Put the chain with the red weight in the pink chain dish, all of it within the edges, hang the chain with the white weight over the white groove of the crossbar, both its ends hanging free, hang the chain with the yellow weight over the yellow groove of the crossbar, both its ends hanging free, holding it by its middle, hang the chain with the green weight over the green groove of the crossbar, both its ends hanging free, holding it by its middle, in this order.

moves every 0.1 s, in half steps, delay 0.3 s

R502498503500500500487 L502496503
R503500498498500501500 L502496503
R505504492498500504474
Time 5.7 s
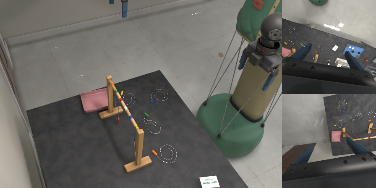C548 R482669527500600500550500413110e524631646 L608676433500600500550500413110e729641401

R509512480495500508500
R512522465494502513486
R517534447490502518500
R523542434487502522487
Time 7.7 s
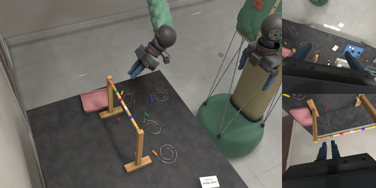C548 R497710464438572470543500410015e524644607 L608676433500600500550500413110e729641401

R494502501498500501500
hold
hold
hold
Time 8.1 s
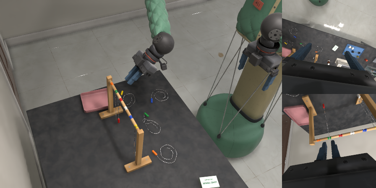C548 R494714461436571469543500410015e525647603 L608676433500600500550500413110e729641401

R502498503
hold
R503496505
R502494508
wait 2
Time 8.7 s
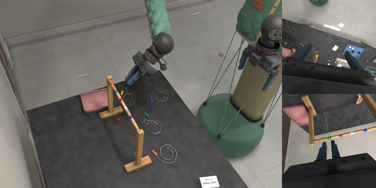C548 R494714461436571469543500410015e525647603 L608676433500600500550500413110e729641401

hold
R497504499
R493514497e504514476
R488526496
R482534494
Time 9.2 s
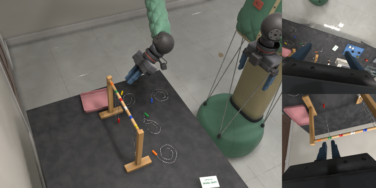C548 R495714462436571469543500410015e525647604 L608676433500600500550500413110e729641401

R480540494
R479538492
R480532491
R481526493
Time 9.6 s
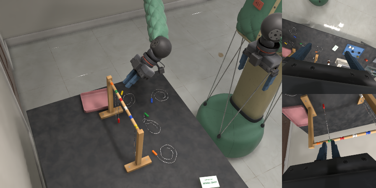C548 R492719460436571469543500410015e525650601 L608676433500600500550500413110e729641401

R482516494
R484506496
R490502499
R496500500
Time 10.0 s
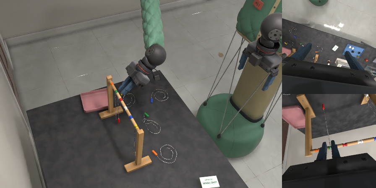C548 R487727458436571469543500410015e525655598 L608676433500600500550500413110e729641401

hold
hold
R500496504500500500485
hold
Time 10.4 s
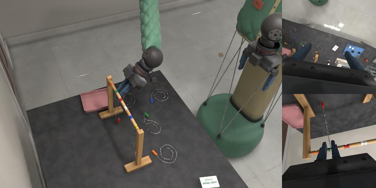C548 R485729457436571469543500410015e525656597 L608676433500600500550500413110e729641401

hold
hold
hold
R501498502
hold
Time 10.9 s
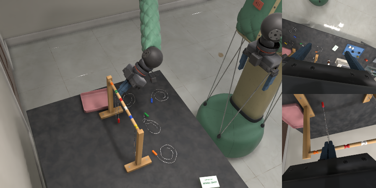C548 R485729457436571469543500410001e525656597 L608676433500600500550500413110e729641401

hold
R502496503
hold
hold
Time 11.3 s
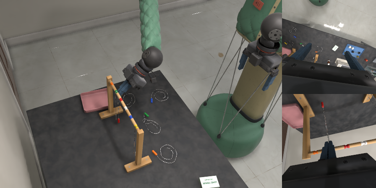C548 R485729457436571469543500410001e525656597 L608676433500600500550500413110e729641401

hold
hold
hold
hold
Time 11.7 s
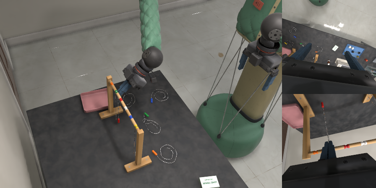C548 R485729457436571469543500410001e525656597 L608676433500600500550500413110e729641401

hold
hold
hold
hold
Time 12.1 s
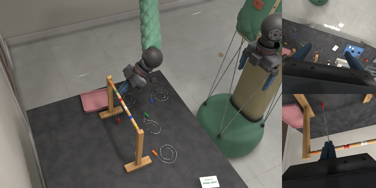C548 R485729457436571469543500410001e525656597 L608676433500600500550500413110e729641401

hold
hold
hold
hold
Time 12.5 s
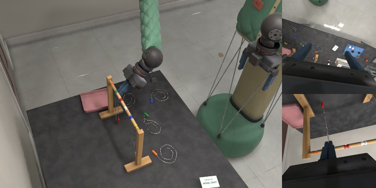C548 R485729457436571469543500410001e525656597 L608676433500600500550500413110e729641401

hold
hold
hold
hold
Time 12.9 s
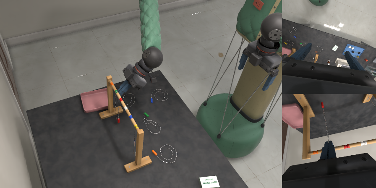C548 R485729457436571469543500410001e525656597 L608676433500600500550500413110e729641401

hold
hold
R510490508
R517482513
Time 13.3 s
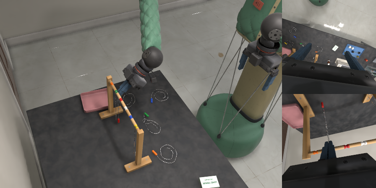C548 R485729457436571469543500410001e525656597 L608676433500600500550500413110e729641401

R522474513
R519472512
R511466507
R503460505
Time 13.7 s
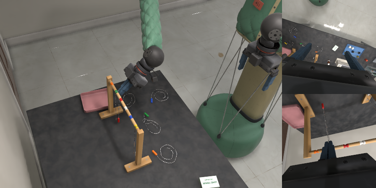C548 R486727458436571469543500410001e525655598 L608676433500600500550500413110e729641401

R499450503
R497442502500498500500
R498426501500496500500
R499412503500496500500
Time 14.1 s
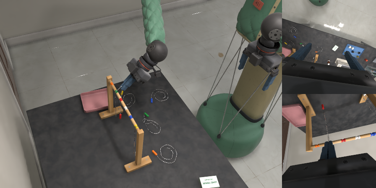C548 R489721459436571469543500410001e525651600 L608676433500600500550500413110e729641401

R501402502500494500500
R499392503500494500500
R499390503500492500500
R499388505500492500500
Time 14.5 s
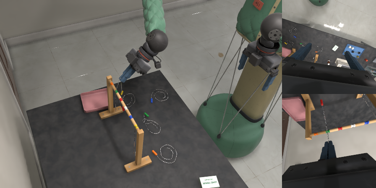C548 R488707459437571468545500411001e526644602 L608676433500600500550500413110e729641401

R496394509500492500500
R494402518500490500500
R489414528498490501500
R484428540500492500500
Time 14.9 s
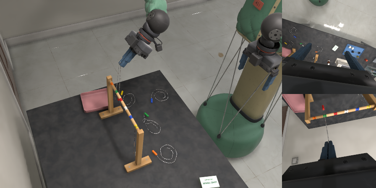C548 R488685459439571465550500413001e527634605 L608676433500600500550500413110e729641401

R480440552500492500500
R477454558500492500500
R474478565500492500500
R470496567500492500500e489514551
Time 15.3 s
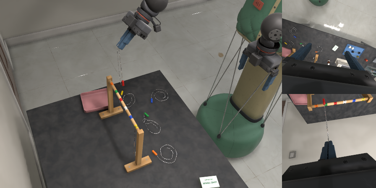C548 R486667463441571461555500417001e528628613 L608676433500600500550500413110e729641401

R472520566500492500500e489520551
R471536569500492500500
R476552561500494500500
R478562556500494500500
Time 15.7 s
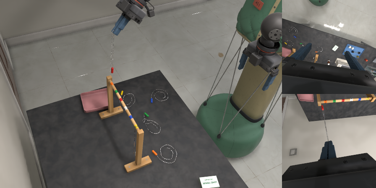C548 R480662476443571457560500420001e526627626 L608676433500600500550500413110e729641401

R483580545499494498500
R483590538499494498500
R489600532500492500500
R488602531
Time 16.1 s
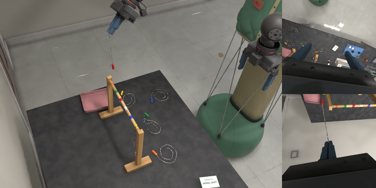C548 R475673488446571455564501423001e523633639 L608676433500600500550500413110e729641401

R489602525500494500500e491552508
R487602524500494500500
R486598520500494500500
R484598517500496500500
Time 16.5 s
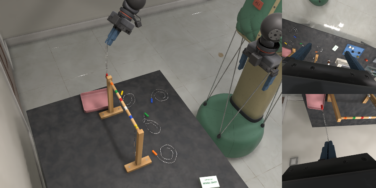C548 R472693495448571452568500426001e521644647 L608676433500600500550500413110e729641401

R480594510500496500500
R478592502
R474580495
R468566489
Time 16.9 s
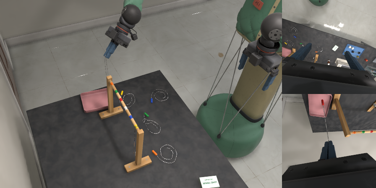C548 R469715499450571450571500429001e520654649 L608676433500600500550500413110e729641401

R461534482e497526453
R454512479e498510447
R450498479
R452500478
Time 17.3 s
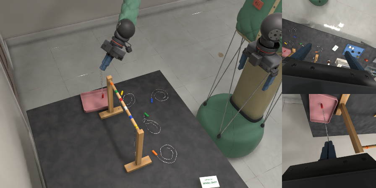C548 R462732497451571450571500430001e519664646 L608676433500600500550500413110e729641401

R456514482
R469532488
R486558499
R500578504
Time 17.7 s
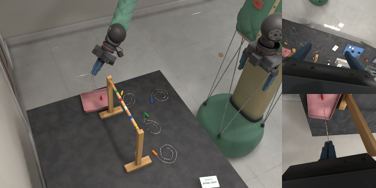C548 R452735492451571450571500430001e518665637 L608676433500600500550500413110e729641401

R509592506
R509590506
R509590506
R510590505
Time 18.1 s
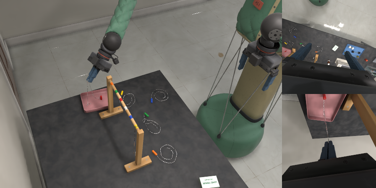C548 R448747490451571450571500430001e518672633 L608676433500600500550500413110e729641401

R508576505
R506564506
R505540504
R502524503
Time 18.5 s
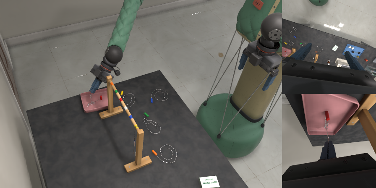C548 R449766491451571450571500430001e519683631 L608676433500600500550500413110e729641401

R502506503
R502500503
hold
hold
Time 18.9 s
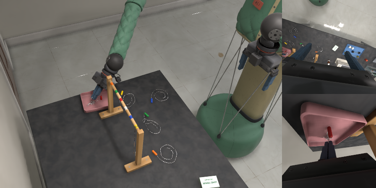C548 R450777491450571450571500430001e520689629 L608676433500600500550500413110e729641401

hold
hold
hold
hold
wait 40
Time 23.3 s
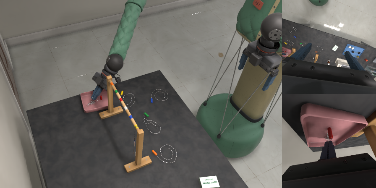C548 R450777491450571450571500430001e520689629 L608676433500600500550500413110e729641401

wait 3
R505498504
R510498508
R516496511
R521496515
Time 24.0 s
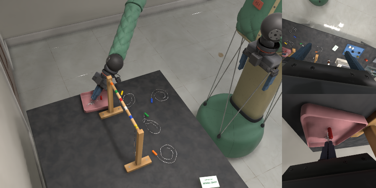C548 R450777491450571450571500430001e520689629 L608676433500600500550500413110e729641401

R526498517
R525498518e500504504
R526498517e500502504
R524496516e500504500
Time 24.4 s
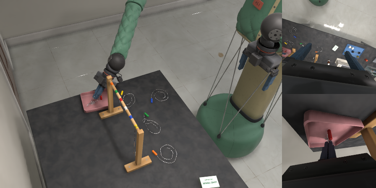C548 R453777493450571450571500430001e520689632 L608676433500600500550500413110e729641401

R519496512
R512498509
R506500506
hold
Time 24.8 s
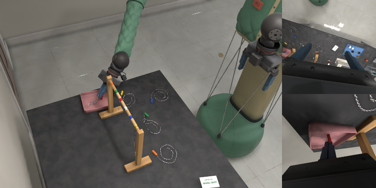C548 R458777496450571450571500430001e520689636 L608676433500600500550500413110e729641401

hold
hold
R502496503500500500515
hold
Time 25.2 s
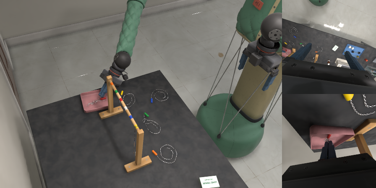C548 R459777497450571450571500430001e520689638 L608676433500600500550500413110e729641401

hold
hold
hold
hold
hold
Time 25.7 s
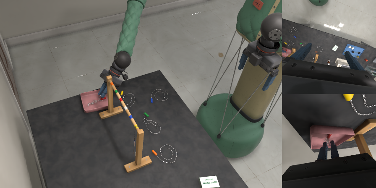C548 R459777497450571450571500430016e520689638 L608676433500600500550500413110e729641401

hold
R502490503
R505482504
R512470504
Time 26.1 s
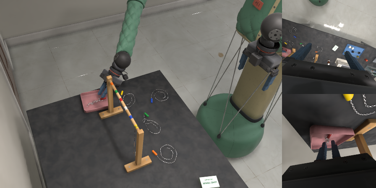C548 R459777497450571450571500430016e520689638 L608676433500600500550500413110e729641401

R524460502
R540448497
R557442486
R570442476
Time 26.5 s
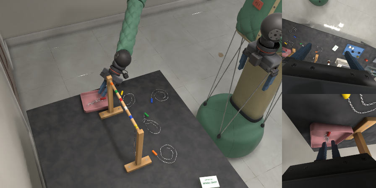C548 R460774497450571450571500430016e519688639 L608676433500600500550500413110e729641401

R579442464
R578448455500504500500
R576444444498506501500
R567442436498508501500e501482429
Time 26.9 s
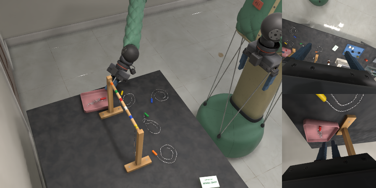C548 R471763494450571450571500430016e519683640 L608676433500600500550500413110e729641401

R555442432500508500500
R554440423500510500500
R548442422499512498500
R549438419499512498500
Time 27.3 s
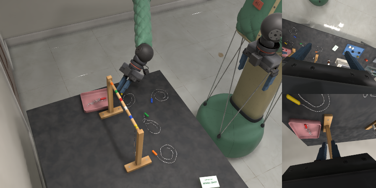C548 R486752483448570451569500427016e519679632 L608676433500600500550500413110e729641401

R546440421500512500500
R547440423500512500500
R547438420500512500500
R548438422500512500500
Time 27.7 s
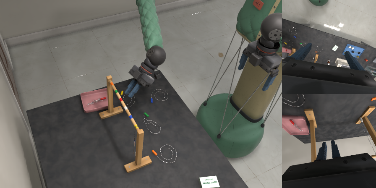C548 R496740465445571455563500422016e520674614 L608676433500600500550500413110e729641401

R548440422498512501500
R547440423498512501500
R547440423500512500500
R546442421500510500500
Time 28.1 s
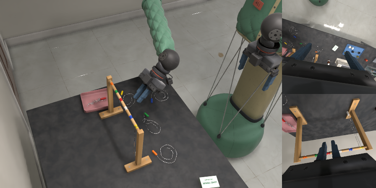C548 R506728448441571461556500417016e525668595 L608676433500600500550500413110e729641401

R540448427500510500500
R525462438498510501500
R513476448498508501500
R497492464
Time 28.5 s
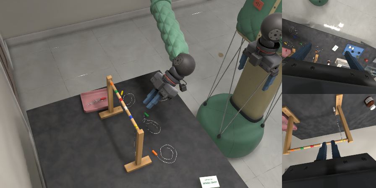C548 R516717431438571466548500413016e534663575 L608676433500600500550500413110e729641401

R489502478
R488506491
R493504497 L500496504
R496500500
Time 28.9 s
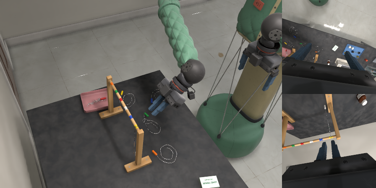C548 R518712419436571469543500410016e541661563 L608676432500600500550500413110e728641401

hold
hold
R502498503
hold
